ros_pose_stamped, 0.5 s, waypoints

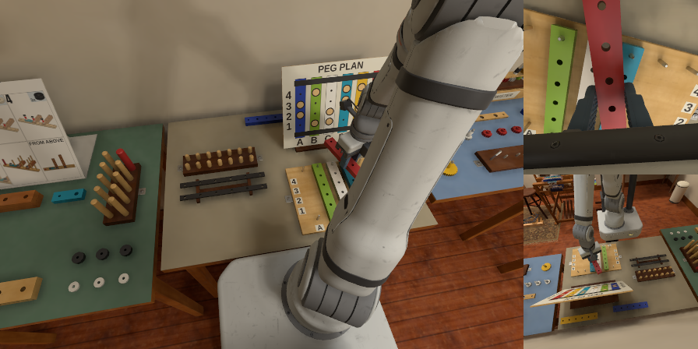R 390 -186 77, 1 -1 -100, 33 -94 1, 29. Base. Camera -6 139 675, 55 -9 -83, -16 -99 0
pose: {position: {x: 0.3897, y: -0.1865, z: 0.0770}, orientation: {x: 0.986, y: 0.168, z: 0.006, w: 0.006}}
gripper: {position: 0.0292}
base: {forward: 0.0000, left: 0.0000, turn_left: 0.000}

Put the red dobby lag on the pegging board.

pose: {position: {x: 0.3501, y: -0.2827, z: 0.0574}, orientation: {x: 1.000, y: 0.026, z: 0.005, w: 0.002}}
gripper: {position: 0.0180}
